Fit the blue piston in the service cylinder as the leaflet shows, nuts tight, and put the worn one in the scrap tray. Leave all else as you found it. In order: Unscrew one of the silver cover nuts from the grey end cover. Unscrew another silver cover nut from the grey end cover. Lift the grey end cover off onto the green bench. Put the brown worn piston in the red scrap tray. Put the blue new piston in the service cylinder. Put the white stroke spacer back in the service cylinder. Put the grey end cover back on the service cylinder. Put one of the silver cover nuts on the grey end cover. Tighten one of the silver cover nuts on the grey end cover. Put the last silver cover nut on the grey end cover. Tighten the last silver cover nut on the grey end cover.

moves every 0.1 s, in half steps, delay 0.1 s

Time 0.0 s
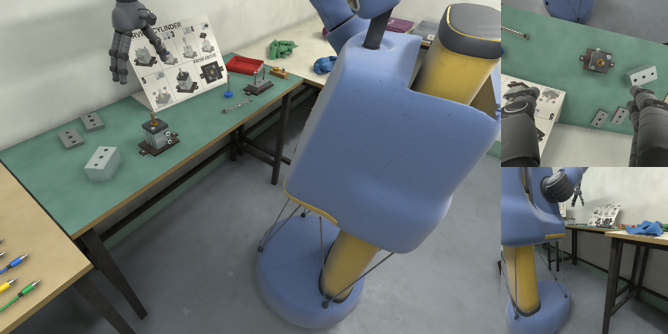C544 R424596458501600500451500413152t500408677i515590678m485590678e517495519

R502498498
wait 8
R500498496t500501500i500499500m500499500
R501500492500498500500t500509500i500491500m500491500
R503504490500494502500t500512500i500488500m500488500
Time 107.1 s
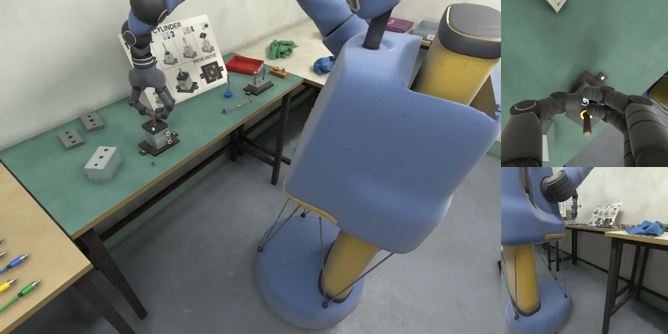C544 R428636450500600500600500504001t500486659i515505658m485514660e506506519

R498498498502416500500
R496496498500416500500
R496496498500416500500
R496496498500416502500e514476462
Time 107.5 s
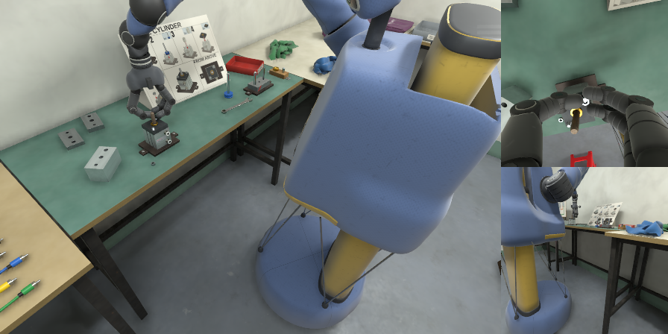C544 R427636449501600500578500562001t500487658i515506658m485514661e508500511

R496496498500418502500
R498496498500416500500
R496496498500434500500
R496494500500468502500
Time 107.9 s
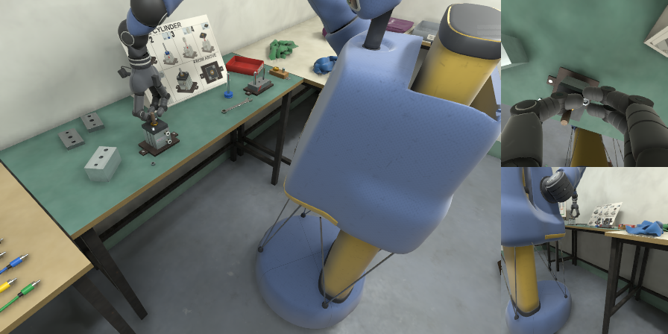C544 R427635448501600500529500596001t500487658i515506658m485515661e511494503

R498490502
R498486502
R498484500i500499500m500494497
R498484500
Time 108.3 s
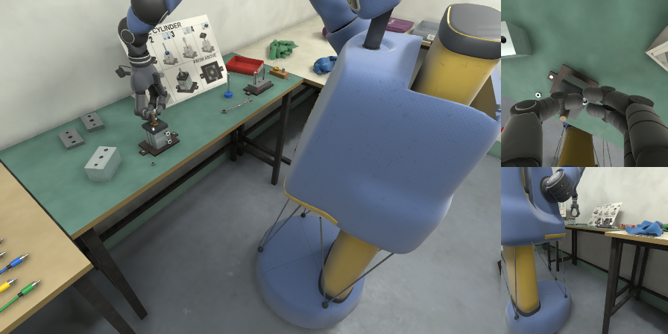C544 R426634448500600500521500598000t500488657i515506658m485512659e513493502

R502488498t500502499
Rt500502500i500499500m500499500
Ri500498500
Rm500499500
Rt500502500
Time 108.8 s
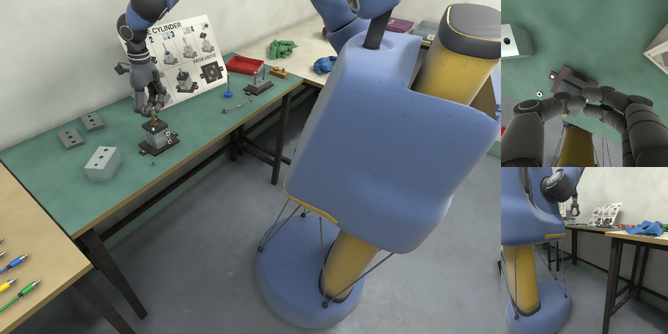C544 R426632449500600500521500598000t500491657i515505659m485509658e514492502

Rt500501500i500499500
R500504498t500496501i500505501m500504502
R502506500500522500500t500491502i500510501m500508502
R504504502500562500500t500490502i500512501m500509502e484520524
R504500504500588500500t500493501
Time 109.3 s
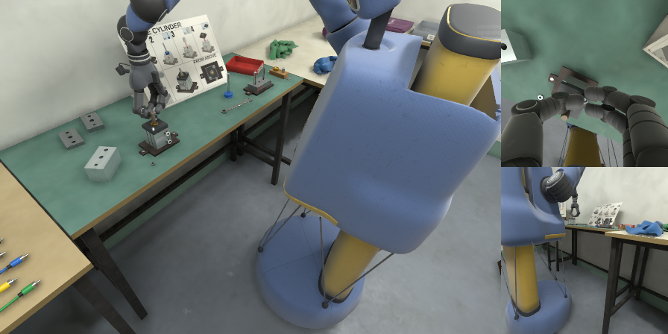C544 R426633449500600500534500594003t500486658i515511659m485513659e513493503

R504500504500594500500
R506502501500596500500e478532539
R506500499500596500500
R506500499500574500500
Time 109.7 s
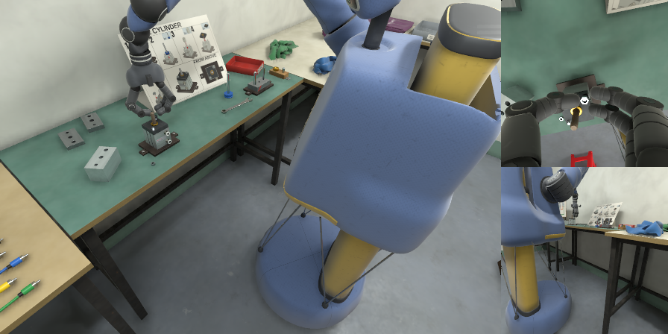C544 R427634450500600500588500547014t500481659i515518660m485517660e510499512

R504500500500534500500
hold
hold
hold
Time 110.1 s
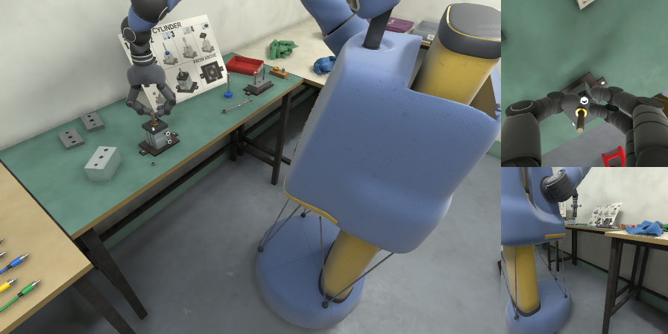C544 R428634450500600500597501524014t500481659i515518660m485517660e508502516

R500504498
R500508498
R500508498
R502504498t500505500i500496500m500496500
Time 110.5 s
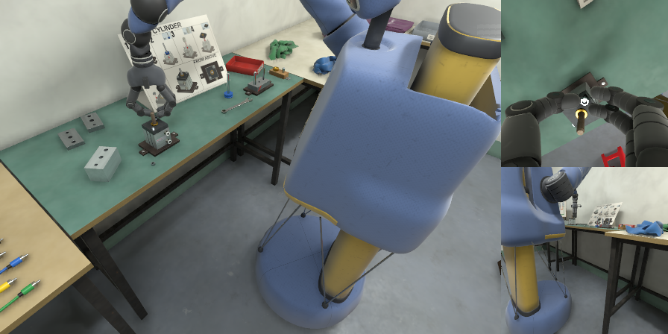C544 R428635450500600500597500525014t500481659i515518660m485517660e507502516

R502502498500502500500t500506500i500495500m500495500
Rt500506500i500495500m500495500
Rt500504500i500495500m500495500
Rt500499500i500495500m500500499
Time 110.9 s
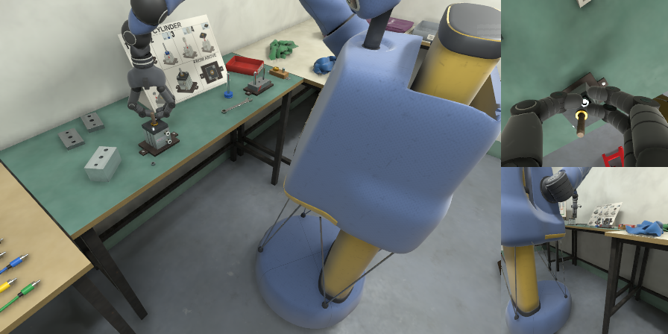C544 R428636450500600500597500524005t500486659i515513660m485514661e507503516

Ri500495500m500500499
Rt500501499i500500499m500498499
Rt500503498i500500499m500496499
R502498498502506500500t500504498i500500499
R504498498500540500500e491512507
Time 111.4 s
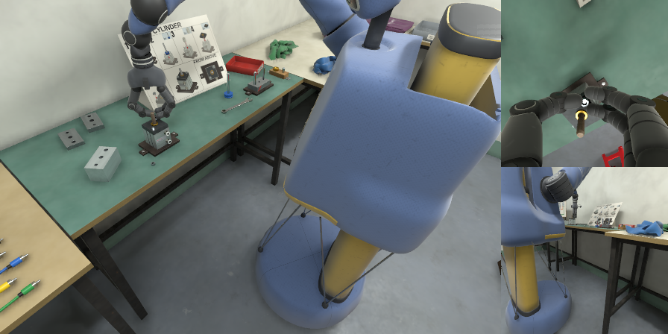C544 R428636450500600500597500524004t500486659i515510659m485514660e507503516

R506500497500578500500t500504498i500499499m500496498
R508500497500594500500t500505497i500498499m500495497
R508500495500594500500m500494497e483534528
R506500495500562500500e488522515
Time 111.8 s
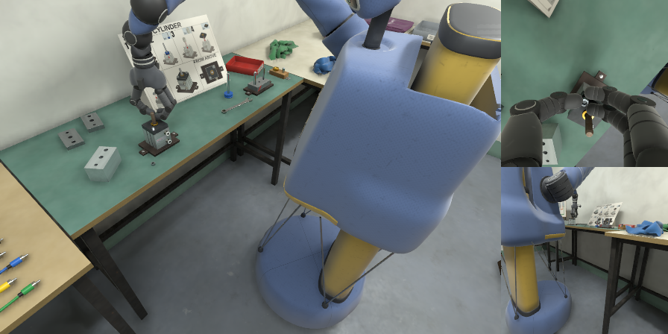C544 R428636450500600500597500474003t500486659i515509659m485514661e505507521

R504498496500524498500
hold
hold
R500498498500464500500
